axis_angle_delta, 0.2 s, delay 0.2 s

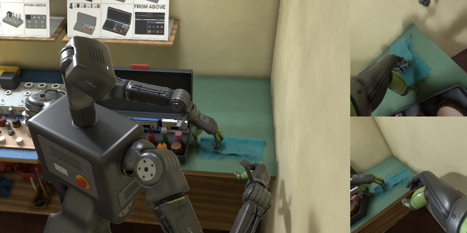R 373 -314 906, 30 76 -57, 93 -36 1, 32, tips 15 23 124, 21 71 125, 4 71 125, -13 71 121, -28 73 109. L 480 -103 838, 1 5 -100, -45 89 4, 58, tips 15 -10 124, 21 -83 125, 4 -84 125, -12 -84 122, -27 -86 109. Base. Camera -543 -721 1953, 62 46 -63, 57 -82 -4

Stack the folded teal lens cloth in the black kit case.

right thumb: 0.0 0.0 0.0; index: 0.0 -0.1 0.0; middle: 0.0 0.0 0.0; ring: 0.0 -0.1 0.0; little: 0.0 -0.1 0.0
left position: -0.1 -0.3 -0.4; gripper: 5.8; thumb: 0.0 0.1 0.0; index: 0.0 0.0 0.0; middle: 0.0 0.0 0.0; ring: 0.0 -0.1 0.0
base: 0.0 0.0 0.0
